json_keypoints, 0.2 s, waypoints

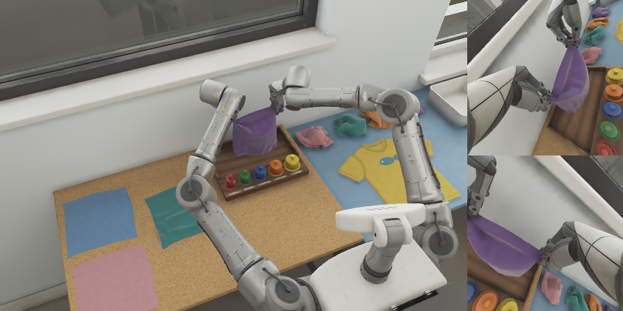R 810 -102 262, 0 0 -100, 100 0 0, 0, tips 17 44 135, 25 53 136, 8 51 135, -11 51 132. L 815 85 263, 0 0 -100, -75 66 0, 0, tips 19 -55 132, 28 -60 137, 5 -42 131, -11 -51 131. Base. Camera -301 503 1338, 64 -24 -73, -37 -93 -2
{"right": {"points": [810.1, -101.9, 382.0, 800.0, -102.1, 262.0, 820.0, -102.1, 262.0], "thumb": [17.4, 43.9, 135.0], "index": [25.4, 53.4, 135.5], "middle": [7.9, 51.0, 135.1], "ring": [-11.3, 51.4, 131.7]}, "left": {"points": [814.2, 84.9, 382.9, 807.1, 91.8, 262.9, 822.1, 78.7, 262.9], "thumb": [19.4, -54.9, 132.0], "index": [28.4, -60.4, 137.5], "middle": [5.4, -42.2, 130.7], "ring": [-11.3, -51.2, 131.2]}, "base": [0.0, 0.0, 0.000]}

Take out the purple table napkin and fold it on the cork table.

{"right": {"points": [796.9, -103.5, 378.0, 786.6, -103.2, 258.0, 806.6, -103.1, 257.9], "thumb": [22.4, 81.0, 116.0], "index": [19.1, 31.7, 125.2], "middle": [5.2, 40.7, 129.6], "ring": [-11.3, 51.5, 131.8]}, "left": {"points": [806.0, 86.1, 378.9, 799.7, 93.8, 258.9, 813.2, 79.0, 258.9], "thumb": [21.9, -81.3, 116.9], "index": [19.4, -32.3, 125.0], "middle": [5.1, -40.9, 129.9], "ring": [-11.3, -51.3, 131.2]}, "base": [0.5, 0.2, 0.000]}
